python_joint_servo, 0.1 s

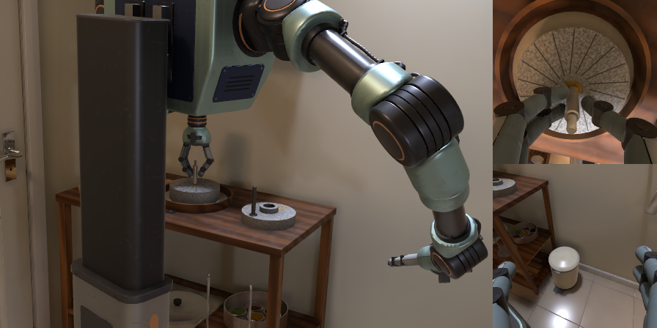R joints -50 65 95 1 30 126, 356 -411 988, 72 51 -47, 61 -79 7, 126, tips 0 -75 146, 12 74 147, -12 74 147. L joints 21 29 70 27 -93 109, 510 460 959, 0 0 -100, 47 -88 0, 13, tips 0 16 145, 12 -14 146, -12 -15 147. Torso joints 904. Base. Camera -772 -912 1490, 72 65 -26, 68 -73 5
right.servo_j([-0.873, 1.130, 1.653, 0.011, 0.527, 2.197])
right.gripper.move(0.126)
right.move_thumb(0.000, -0.075, 0.146)
right.move_index(0.012, 0.074, 0.147)
right.move_middle(-0.012, 0.074, 0.147)
left.servo_j([0.365, 0.510, 1.222, 0.476, -1.624, 1.898])
left.gripper.move(0.013)
left.move_thumb(0.000, 0.016, 0.145)
left.move_index(0.012, -0.014, 0.146)
left.move_middle(-0.012, -0.015, 0.147)
torso.move(0.904)
base.move(0.000, 0.000, 0.000)

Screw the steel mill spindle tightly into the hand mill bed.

right.servo_j([-0.873, 1.129, 1.652, 0.009, 0.527, 2.199])
left.servo_j([0.372, 0.508, 1.214, 0.471, -1.624, 2.383])
left.move_thumb(0.000, 0.015, 0.146)
left.move_index(0.012, -0.015, 0.147)
left.move_middle(-0.012, -0.014, 0.147)
